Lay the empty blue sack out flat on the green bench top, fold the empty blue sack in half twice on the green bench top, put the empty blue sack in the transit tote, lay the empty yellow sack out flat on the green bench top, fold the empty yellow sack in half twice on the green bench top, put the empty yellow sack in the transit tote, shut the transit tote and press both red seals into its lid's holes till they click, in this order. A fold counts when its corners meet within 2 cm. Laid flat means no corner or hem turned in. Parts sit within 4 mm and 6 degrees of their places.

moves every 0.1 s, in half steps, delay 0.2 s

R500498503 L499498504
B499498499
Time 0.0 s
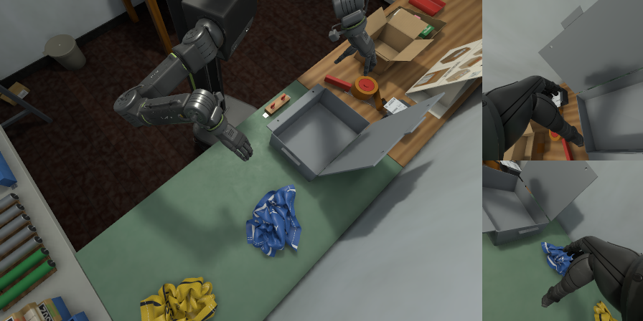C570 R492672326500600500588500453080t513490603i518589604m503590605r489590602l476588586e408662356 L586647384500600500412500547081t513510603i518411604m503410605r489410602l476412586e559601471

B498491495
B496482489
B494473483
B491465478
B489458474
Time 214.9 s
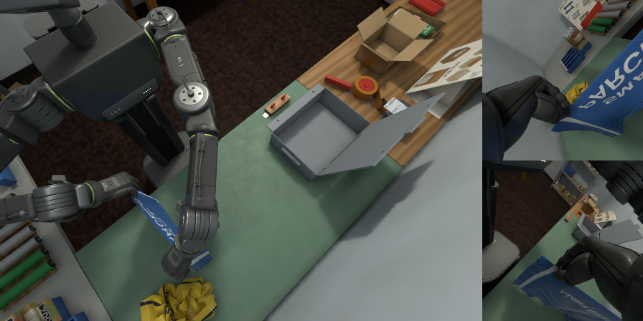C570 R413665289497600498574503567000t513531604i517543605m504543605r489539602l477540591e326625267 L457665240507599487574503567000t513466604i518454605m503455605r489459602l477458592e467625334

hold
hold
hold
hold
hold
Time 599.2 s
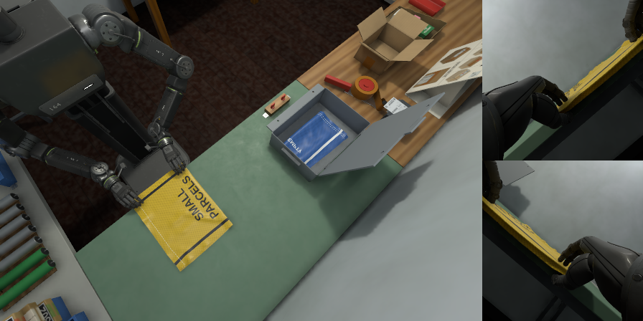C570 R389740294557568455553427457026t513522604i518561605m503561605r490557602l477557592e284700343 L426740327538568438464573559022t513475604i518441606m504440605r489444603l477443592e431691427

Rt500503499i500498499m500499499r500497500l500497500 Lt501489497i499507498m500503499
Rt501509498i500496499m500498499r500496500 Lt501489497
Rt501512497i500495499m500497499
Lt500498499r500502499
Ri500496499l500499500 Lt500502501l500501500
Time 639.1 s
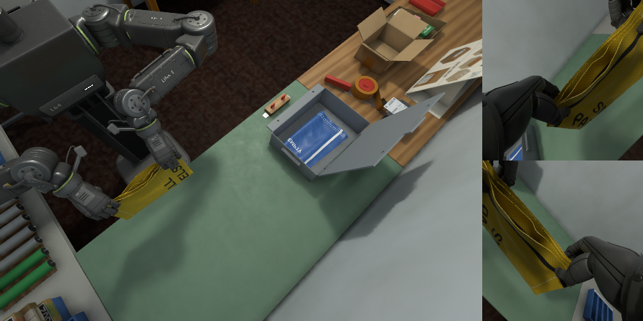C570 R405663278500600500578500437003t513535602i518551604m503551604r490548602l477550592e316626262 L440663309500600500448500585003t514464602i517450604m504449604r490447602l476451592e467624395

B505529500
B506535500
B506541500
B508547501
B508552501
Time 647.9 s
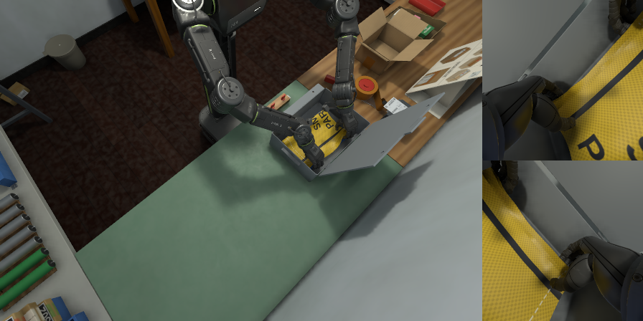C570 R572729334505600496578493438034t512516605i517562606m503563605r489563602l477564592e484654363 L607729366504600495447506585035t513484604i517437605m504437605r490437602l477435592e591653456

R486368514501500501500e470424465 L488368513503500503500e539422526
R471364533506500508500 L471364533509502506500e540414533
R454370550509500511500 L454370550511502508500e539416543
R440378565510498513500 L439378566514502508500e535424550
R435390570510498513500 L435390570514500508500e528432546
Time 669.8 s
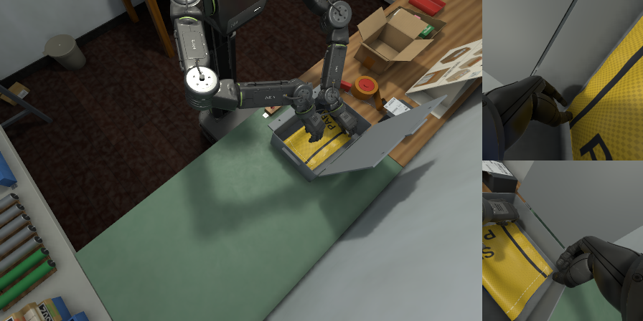C570 R561691347500600500578500438014t513526605i518553605m504553605r489553602l477554592e468633353 L615731366541589481449540577005t512473605i513448605m505463562r492466555l482467550e588661457

hold
hold
hold
L499498501
L500498500t500501500
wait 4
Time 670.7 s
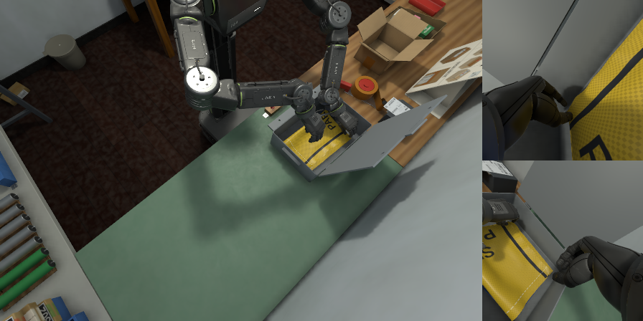C570 R561691347500600500578500438014t513526605i518553605m504553605r489553602l477554592e468633353 L616731365542589480450541576006t512474605i513448605m505463562r492466555l482467550e588662457

L497478506
L494456509
L482428519502504507500e544450529
L468410530502506516500t500499500e556434543
L454398542503510523500e562424554
L444392549505510527500e558422561
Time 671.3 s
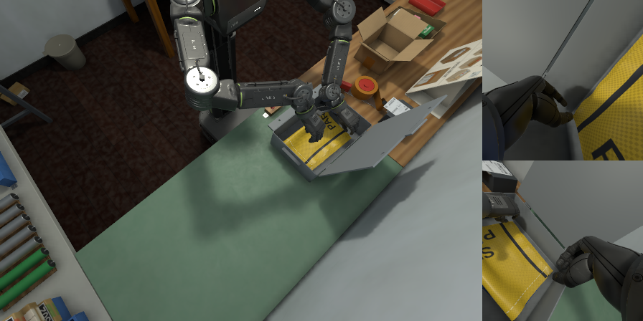C570 R561691346500600500578500438014t513526605i518553605m504553605r489553602l477554592e468633353 L614724367540589480450540577006t512474605i513448605m505463562r492466555l482467550e591659459

L440390553506512528500e551422563
L437390553506512531500e542424560
L437390553506514531500e537424563
L440396551506512528500e528432555
L455422538505510521500e518452539
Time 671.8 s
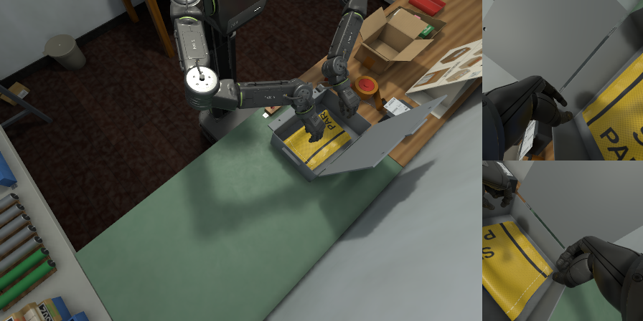C570 R561691347500600500578500438014t513526605i518553605m504553605r489553602l477554592e468633353 L604706375525595480449530580005t512473605i513448605m505463562r492466555l482467550e602644471

Le509470520
hold
hold
hold
hold
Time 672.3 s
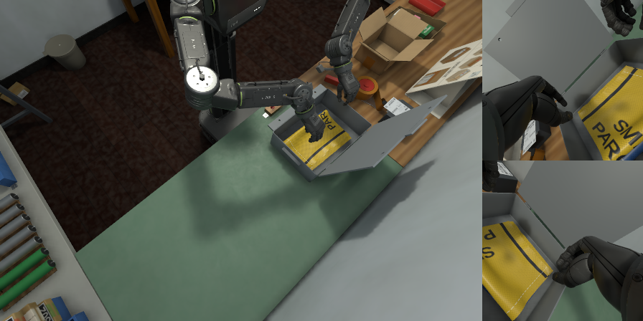C570 R561691347500600500578500438014t513526605i518553605m504553605r489553602l477554592e468633353 L596692382511598482450521584005t512473605i513448605m505463562r492466555l482467550e606635478

R504512490484502499500 L513512490501496493500
R508528477470506499500 L528526477500494486500
R514542466459508499500 L540540467501490479500
R516546460453508499500 L546544461501490476500
R516546460452510498500 L546546461501490476500
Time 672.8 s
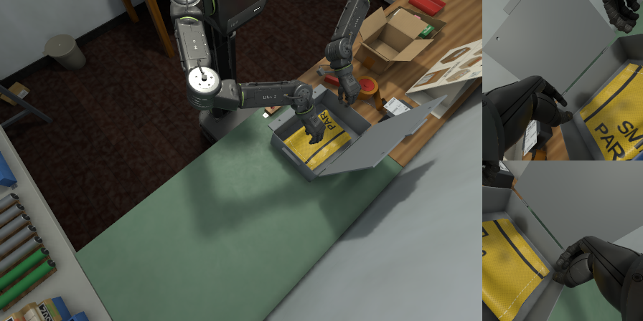C570 R562692345500600494578497437014t513526605i518553605m504553605r489553602l477554592e469634353 L598693380514597482450522584005t512473605i513448605m505463562r492466555l482467550e606635477

R515548462450510497500 L546544461501490476500
R515548464450510497500 L543546464500490475500e471532444
R515556467452508498500 L539552465500490475500
R516574469463506498500e553554532 L536572465500492480500
R521598470476504499500e552562539 L533596468
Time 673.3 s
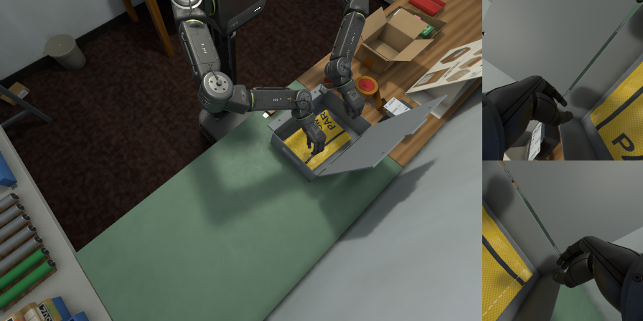C570 R565703335499592461573474437014t513526605i518553605m504553605r489553602l477554592e476641356 L609703371531594485448530580005t512473605i513448605m505463562r492466555l482467550e601641467

R519618471e553572546 L528616471
R518622478e550576551 L522622480
R511592486 L512592487
hold
L500518500
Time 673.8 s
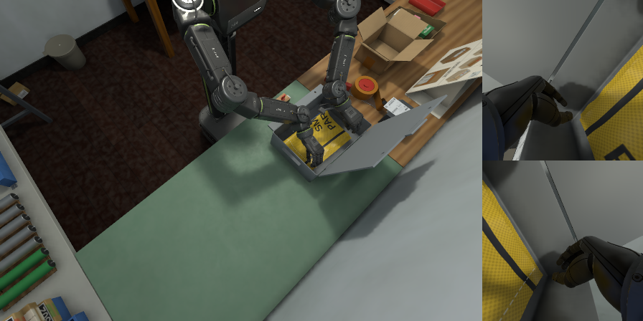C570 R569723328497586449572466439014t513526605i518553605m504553605r489553602l477554592e486653363 L615723365538592486448533579005t512473605i513448605m505463562r492466555l482467550e593653458

hold
hold
R499500501
R500504500 L500504500
R500512500 L501512501
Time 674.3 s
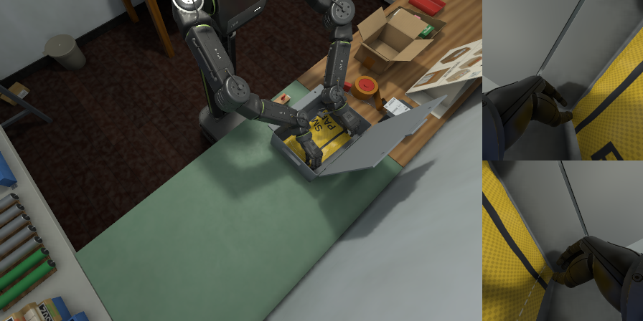C570 R569727328498586449572466439014t513526605i518553605m504553605r489553602l477554592e488657366 L615728365538591486448534579005t512473605i513448605m505463562r492466555l482467550e589657456

R501520499 L503518500499498499500
R501522499 L504522499
R504518496 L504518496
R506510494 L507510493
R506500491 L507500493
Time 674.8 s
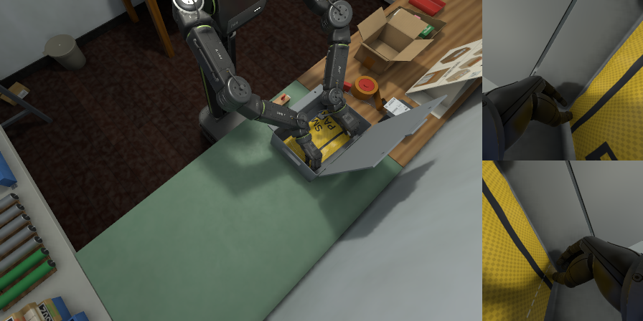C570 R570730328498586449572466439014t513526605i518553605m504553605r489553602l477554592e489659368 L616731364538591486448534578005t512473605i513448605m505463562r492466555l482467550e587659455

R507490493 L507490493
R506480494 L504480496
R504470496 L503470497t501501500
R501468499 L500468500
hold
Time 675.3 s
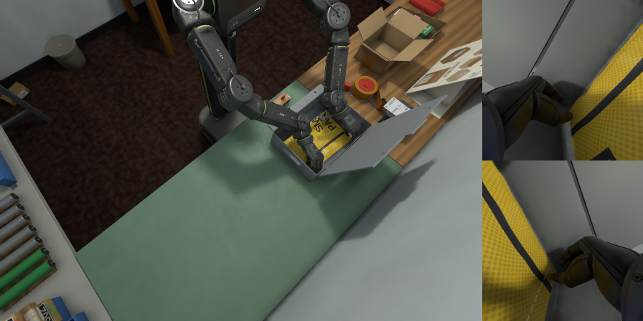C570 R571730326498586449572466439014t512526605i518553605m504553605r489553602l477554592e491660369 L618730362539591486448534578005t512473605i513448605m505463562r492466555l482467550e586660453

hold
hold
hold
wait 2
R483466517 L485466516e521474512
R470434534503498500500 L471434530500502503500
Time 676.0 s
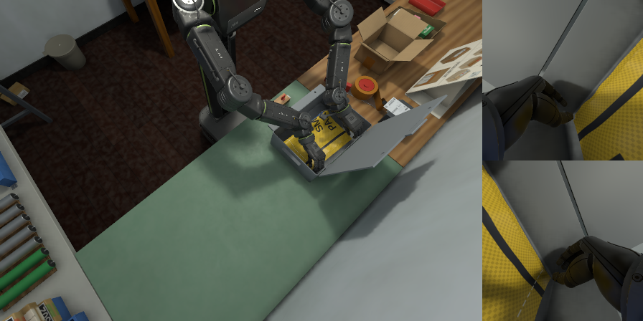C570 R572727325498586449572466439014t512526605i518553605m504553605r489553602l477554592e490658367 L618727362539591486448534578006t513474605i513448605m505463562r492466555l482467550e587658454

R458408549514494497500e435434443 L457406539499504507500t500499500
R453400557527490495500e425428442 L450396541497506514500
R452400559534488494500e420426448 L445394536496506518500
R453400560539486494500 L445394534496508521500
R453400560539484494500 L447394532496508521500
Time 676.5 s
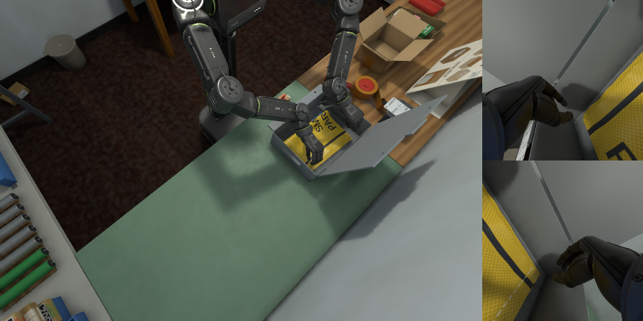C570 R567715332500588453573468439014t512526605i518553605m504553605r489553602l477554592e482650360 L612715367536592484448534579006t513473605i513448605m505463562r492466555l482467550e595650460

R454400562542484494500 L447392532496508524500e531440546
R454400562542484494500 L445392534496508524500e526440545
R457406559539486494500 L447398532496508521500e522440541
R468430544530490495500 L461426523496508516500e513462527
L476458513
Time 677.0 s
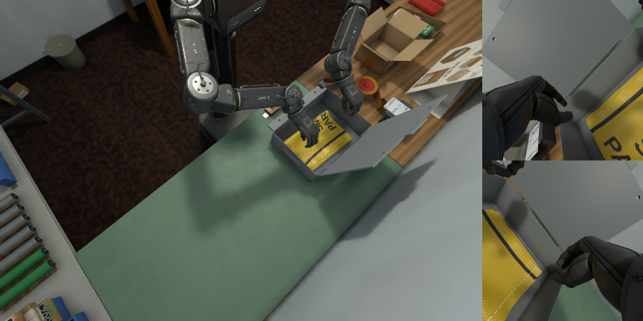C570 R559699343508597475577479440014t512526605i518553605m504553605r489553602l477554592e465637353 L603697372523595480447529580005t513473605i513448605m505463562r492466555l482467550e603638470

hold
hold
R499498501 L499496501501500501500
hold
hold
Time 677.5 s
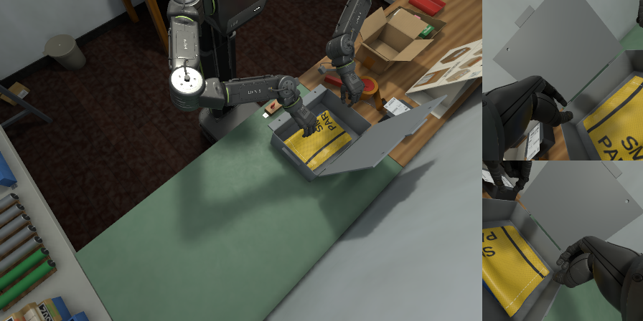C570 R555688350511599491580486441014t512526605i518553605m504553605r489553602l477554592e458632352 L597686376514596478448526581005t513473605i513448605m505463562r492466555l482467550e605633474

hold
Rt500499500i500502500m500499499
Rt500491501i499511502m500494495r500496498l501499499
Rt500478502i498523502m501485480r501485486l503490495
Rt500470500i496529499m501484466r502480471l506480482
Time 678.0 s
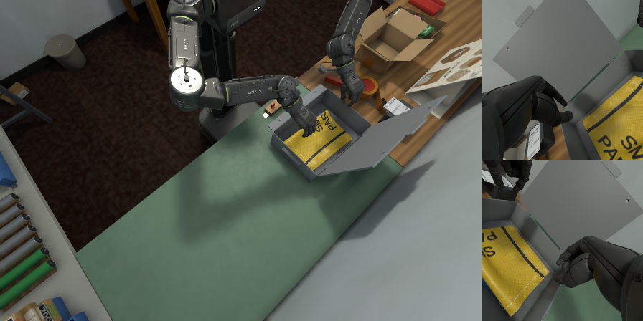C570 R555688350511599492580486441014t512526605i518553605m504553605r489553602l477554592e458632352 L597685376514597478448526581005t513473605i513448605m505463562r492466555l482467550e605633474

Rt500471497i496525496m501492468r502485459l506479466
Rm501498480r501495468l503489465
Rm500499492r500501483
Rm500500495l500501493
Rr500500498l500500498
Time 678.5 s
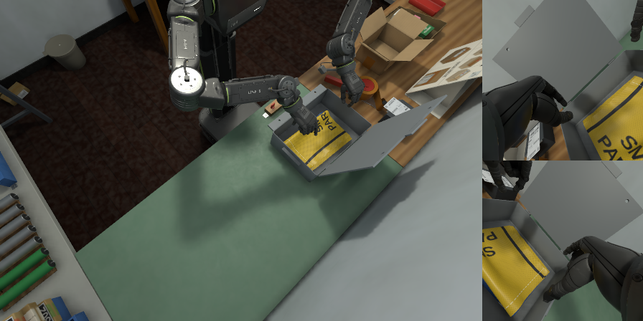C570 R555688350511599492580486441056t512493604i513587604m505537568r492532561l483531560e458632352 L597686376514597478448526581005t513473605i513448605m505463562r492466555l482467550e605633474

Rl500500499
Rr500500499
Rl500500499
Rl500500499
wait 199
R483492509501496501500t501509502i500491502 L490456496491496494500t499504500i499496500
R468484516501492501500t501515502i500485502 L480412489486492489500t499510500i499490500
R454478522503488503500t500516501i500484501e472492501 L471376484481490485500t500513500i500487500e495454482
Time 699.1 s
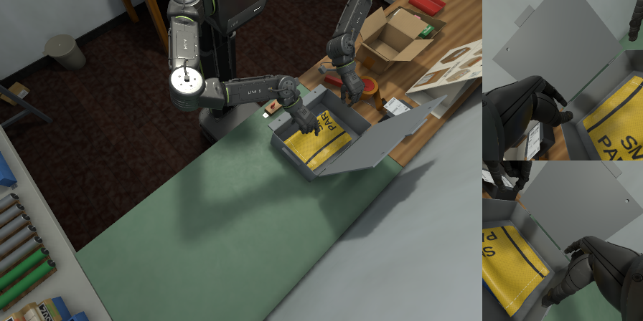C570 R555688350511599492580486441061t512489603i513589604m505537563r492533556l482532550e458632352 L597686376514597478448526581005t513473605i513448605m505463562r492466555l482467550e605633474

R448476528501488504500t500512500i500488500e453484499 L467362482480488483500i500490500e490448473
R447476526501488504500t500509500i500489500e453482499 L466358481480488483500t500506500e487440471
R447476526501488504500t500511500i500488500e451480502 L468360478477488483500e485442472
R442480525504486504500t500512500i500488500 L475362471477488483500e478432465
R438484524504486504500t500510500i500495500 L485368458477488483500e467414457
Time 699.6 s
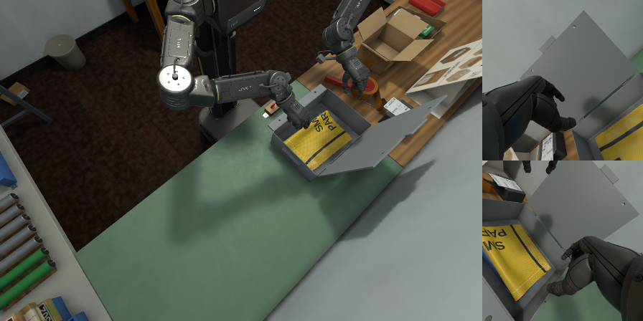C570 R547685354510599493583488446032t513508605i513569605m505537563r492533556l482532550e450630352 L592664372524592469446539574024t513486605i513435605m505463562r492466555l482467550e604625471

R428494520503490503500t500505500i500497500 L505384438481490485500e460412453
R420506514500494500500t500506498i500491498m500500499r500500499l500501499 L524402415487494488500e455434443
R415516510499498499500t500501500i500497500r500501500l500501500 L546426397491498492500
R415524507499500496500t500506499i500494499 L560444386
R417528506t501514496i502488496m500500498r500500498l501500498 L569460383494500497500
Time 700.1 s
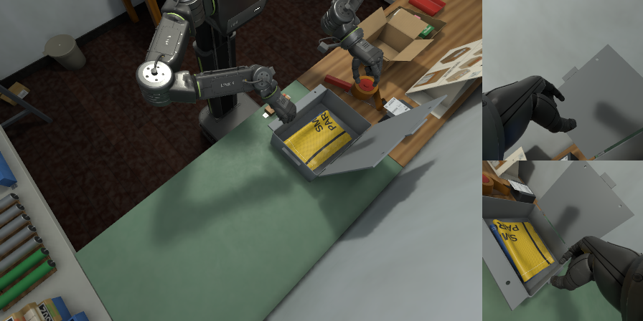C570 R534682358509599495587490453014t513520605i513558605m505537563r492533555l482533550e437628353 L591640362535584459445554564026t513487605i513434605m505463562r492466555l482467550e598610463

R418530504499500496500t500501500i500499500m500500501r500499500l501500500 L571468383494500497500
R417530503t499496501i499505501 L573474384493500496500
R418530504497500497500r500500501 L569482391
R427526504497500497500i499505501 L556506416
R441520507497500494500 L543532441496500496500
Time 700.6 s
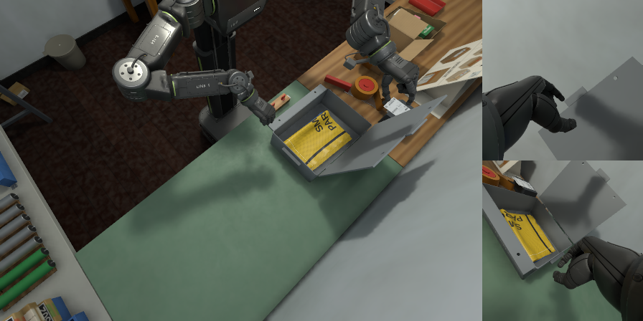C570 R520687359511599494587487453002t513528603i514549604m505536562r492533555l482533549e419631360 L602631340537583457446556563026t513487605i513434605m505463562r492466555l482467550e587611447

R452516507 L535552464
R461512506499500496500 L529560475
R472508506 L521548487
R485504505499500499500
hold
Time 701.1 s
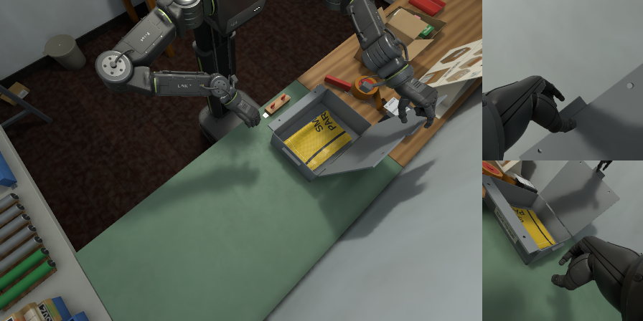C570 R506692359515599492587483453012t512522604i513556605m505537563r492534555l482533550e407632368 L612635324538581456447558562026t513487605i513434605m505463562r492466555l482467550e572619434

hold
hold
hold
hold
hold
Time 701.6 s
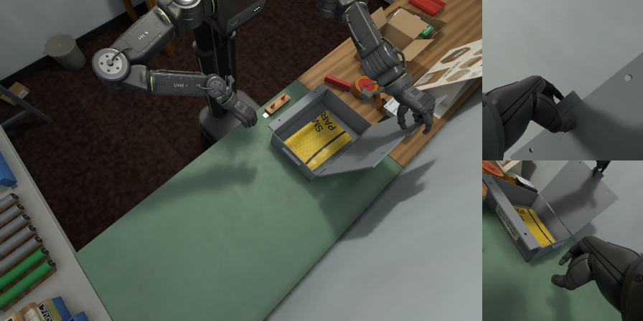C570 R504693359515598492587483453012t512522604i513556605m505537563r492534555l482533550e405632369 L614639323538581455448559561026t513487605i513434605m505463562r492466555l482467550e568622431

R501500501
hold
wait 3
L486494520t500494500i500505500
L470490537499500499500i500511500
L449486565494500497500t500494500
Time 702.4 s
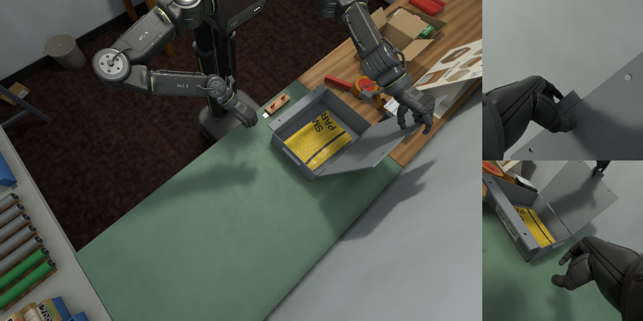C570 R504693359515598492587483453012t512522604i513556605m505537563r492534555l482533550e405632369 L614639323538581455448559561026t513487605i513434605m505463562r492466555l482467550e568622431

L432486588490502499500t500495500i500502500
L420490603485502505500t500495500i500497500
L413496608480504509500t500498500i500499500
L413506608479506513500t500496499i501508499l501500499
L413516605478508515500t501492497i502514497m500500498r500500498l501500498e558520575
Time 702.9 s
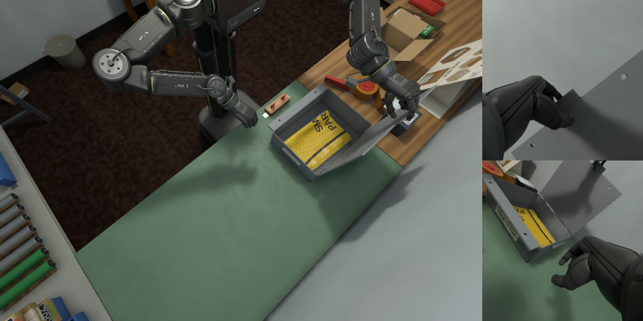C570 R504693359515598492587483453012t512522604i513556605m505537563r492534555l482533550e405632369 L605637334539578452448562559015t513479605i513441605m505463562r492466555l482467550e586617445

L417524603479512513500t500498500i500504500m500501500r500501500l501500500e549526570
L418532602478514512500t500496499i500501499e542530566
L420542600479518510500t499503501i499495501r500500501l500500501e538538564
L423552598480520509500i499497501m500500501
L425562595482522507500
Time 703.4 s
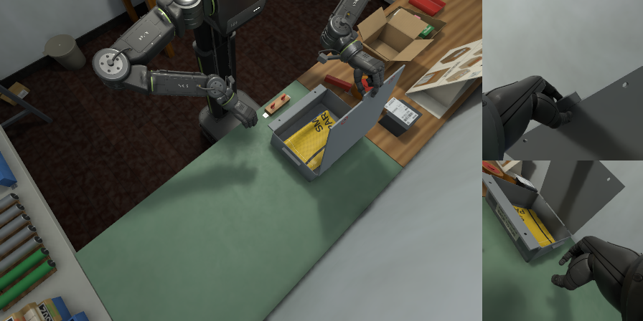C570 R504693359515599492587483453012t512522604i513556605m505537563r492534555l482533550e405632369 L588640354530573438446566552005t513474604i513448605m505464562r492467555l483467550e598621460

L427570590483524506500
L432580585483528503500m499499501e518566556
L436588580484530502500e514568558
L442598575487532499500e510570559
L446606567489534497500r499500501e505570558
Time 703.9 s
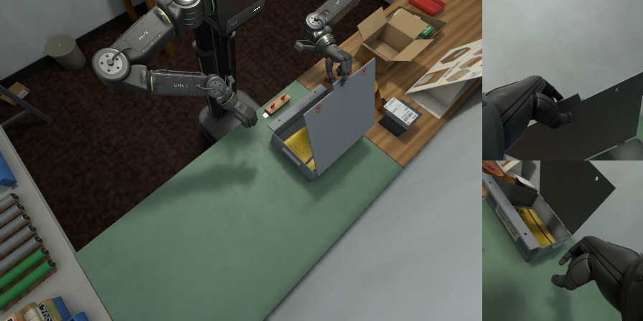C570 R504693359515598492587483453012t512522604i513556605m505537563r492534555l482533550e405632369 L572651372518565426451571551009t512476604i513445606m505464562r492466555l482467550e604632472

L450610560490534493500e501570557
L450610560491534489500e497566552
L453614557494530483500e491568544
R499498504 L459618552497524480500t500498500e488562530
L464624543500518477500e483560514
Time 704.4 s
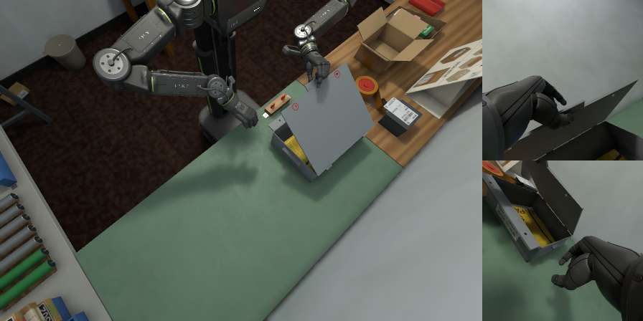C570 R504693359515599492587483453012t512522604i513556605m505537563r492534555l482533550e405632369 L562671384503558419465577553011t512477604i513445606m505463563r491466555l482467550e606645483

L470622534501512476500t501497500e480558500
L475612526501508476500e479552493
L483596520502506477500t501497500e479544490
L489578514503504483500e481536490
L493564510503502486500e484530490
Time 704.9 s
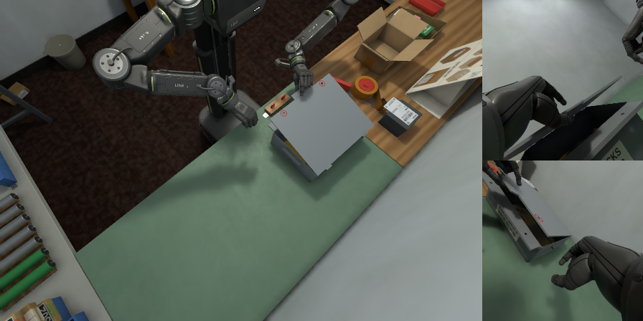C570 R504693359515599492587483453012t512522604i513556605m505537563r492534555l482533550e405632369 L555692392502557418482581555010t512477605i513445606m505463563r491466555l482467550e602658486

L493552516503500489500e487524496
L493542524501500490500e490522504
L488526547501500493500e494522535
L486510564503500497500t499499499e497520555
L484500563513494501500
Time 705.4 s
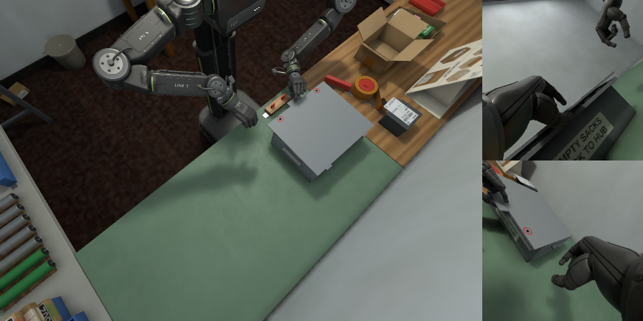C570 R504693359515599492587483453012t512522604i513556605m505537563r492534555l482533550e405632369 L553708395507557418493582557009t513476605i513445606m505463563r491466555l482467550e599664485

L488498550524488507500t499501500
L491498533534484508500
L492502523540482511500
L492502520543480511500t500501500e497504506
L492502520544480512500e497506500
